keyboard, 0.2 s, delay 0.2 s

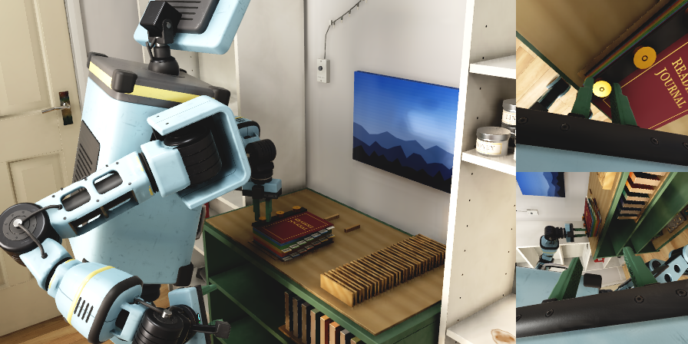R -116 640 978, 36 32 88, 15 91 -39, 60. L -13 727 1587, 0 100 0, 94 0 -34, 25. Base. Camera 817, -1 34 94, 100 4 0

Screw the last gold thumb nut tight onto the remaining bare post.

L> e25 x25
